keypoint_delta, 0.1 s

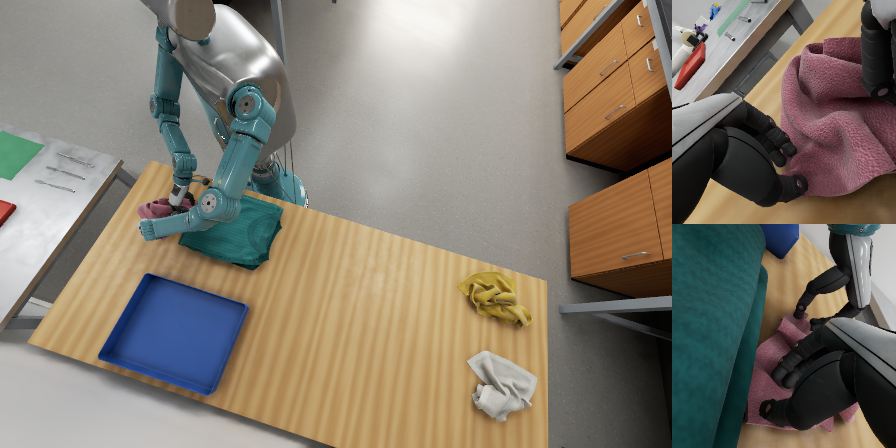R -551 1070 476, -1 100 -1, -60 -1 -80, 24, tips 15 26 125, 21 64 125, 4 66 125. L -642 1070 357, -2 100 0, 93 2 -37, 21, tips 15 -27 124, 21 -64 125, 4 -63 125. Base. Camera 1887, 7 93 36, 100 -7 0

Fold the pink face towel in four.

R500502500493501493505501508t500506500i500495500m500494500 L501503500492499502507500496t500497500i500505500m500505500
